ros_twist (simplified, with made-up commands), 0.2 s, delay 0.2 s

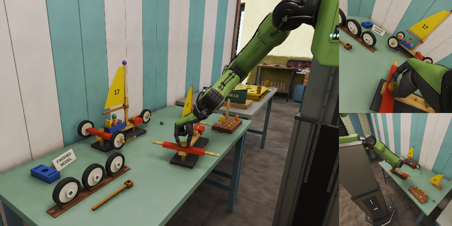R 278 -430 100, -1 1 -100, 24 -97 -2, 6, tips 6 31 125, 26 59 126, 6 45 69, -10 42 62. Base. Camera 915 113 493, -68 -67 -31, -71 70 3

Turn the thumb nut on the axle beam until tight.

twist: {linear: {x: 0.000, y: 0.000, z: 0.000}, angular: {x: 0.00, y: 0.00, z: 0.00}}
gripper: {position: 0.000}
thumb: {thumb_x: 0.006, thumb_y: 0.004, thumb_z: -0.004}
index: {index_x: -0.005, index_y: 0.001, index_z: 0.000}
middle: {middle_x: 0.000, middle_y: 0.000, middle_z: 0.000}
ring: {ring_x: 0.000, ring_y: 0.000, ring_z: 0.000}
cmd_vel: {linear: {x: 0.000, y: 0.000}, angular: {z: 0.00}}
